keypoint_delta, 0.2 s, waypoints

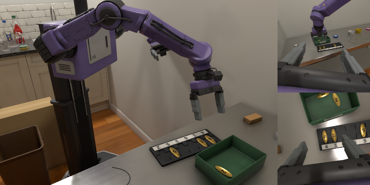R 243 392 637, 17 92 -36, -91 0 -41, 94. L 128 260 961, 21 13 -97, -95 25 -17, 94. Camera 501, -1 43 90, 100 3 0

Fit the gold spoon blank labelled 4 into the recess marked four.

R495476511504502503495501499 L500500500
